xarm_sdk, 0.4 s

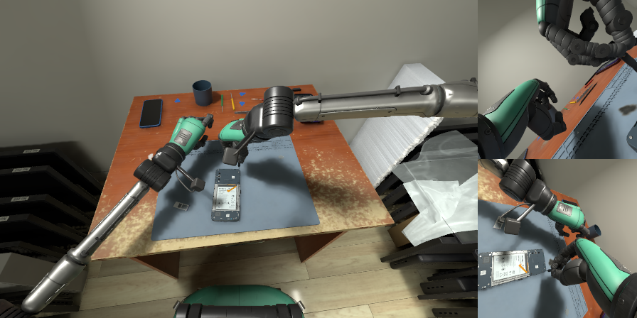R 462 5 845, 2 -11 -99, 65 76 -7, 0, tips 13 38 125, 21 48 122, 4 54 123, -9 33 67, -19 34 62. L 582 95 824, 73 -26 -63, -52 38 -76, 10, tips 17 -29 107, 18 -65 108, 6 -43 74, -10 -40 66, -21 -40 60. Base. Head 0 44. Camera 148 0 1258, 60 0 -80, 0 -100 0
right.set_servo_cartesian([462.4, 5.2, 845.1, -176.0, 4.9, 139.6])
right.set_gripper_position(0)
right.move_thumb(12.9, 38.1, 124.5)
right.move_index(20.6, 48.1, 122.5)
right.move_middle(4.1, 53.9, 122.6)
right.move_ring(-8.8, 32.6, 67.3)
right.move_little(-19.3, 34.1, 62.4)
left.set_servo_cartesian([582.2, 94.5, 824.3, -129.7, 8.3, -116.4])
left.set_gripper_position(92)
left.move_thumb(17.3, -28.9, 106.6)
left.move_index(17.7, -65.4, 108.1)
left.move_middle(5.9, -43.2, 73.9)
left.move_ring(-9.7, -39.9, 65.8)
left.move_little(-20.9, -39.5, 59.5)
base.move(0.0, 0.0, 0.0)
head.move(0.1, 43.9)

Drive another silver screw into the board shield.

right.set_servo_cartesian([463.6, 6.6, 843.2, -175.5, 4.9, 122.0])
right.set_gripper_position(4)
right.move_thumb(11.0, 46.1, 121.7)
right.move_index(20.3, 46.6, 122.0)
right.move_middle(4.7, 49.0, 120.3)
right.move_ring(-9.0, 32.6, 66.8)
right.move_little(-18.3, 34.2, 62.6)
left.set_servo_cartesian([582.4, 94.5, 824.2, -129.8, 8.3, -116.4])
left.set_gripper_position(91)
left.move_thumb(17.3, -28.4, 106.8)
left.move_index(17.8, -64.7, 108.0)
left.move_middle(5.8, -43.3, 74.1)
left.move_ring(-9.7, -40.3, 65.1)
left.move_little(-20.7, -39.5, 59.7)
base.move(0.0, 0.1, 0.0)
head.move(0.2, 43.9)
